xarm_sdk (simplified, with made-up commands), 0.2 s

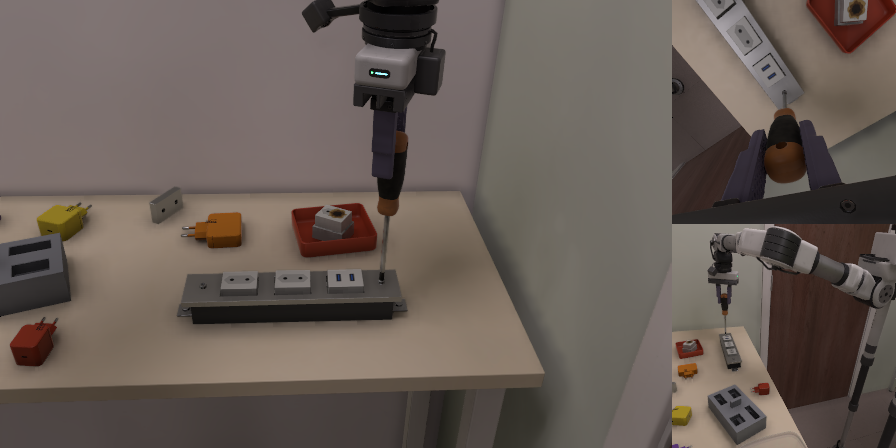R 777 -163 196, 1 1 -100, 100 -2 1, 28. Base. Camera 208 -280 474, 81 24 -53, 30 -95 2
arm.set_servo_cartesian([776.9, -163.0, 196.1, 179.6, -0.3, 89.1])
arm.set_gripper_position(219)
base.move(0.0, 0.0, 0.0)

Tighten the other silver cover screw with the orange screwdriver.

arm.set_servo_cartesian([777.9, -162.8, 191.1, 179.8, -0.7, 58.6])
arm.set_gripper_position(144)
base.move(0.3, 0.0, 0.0)
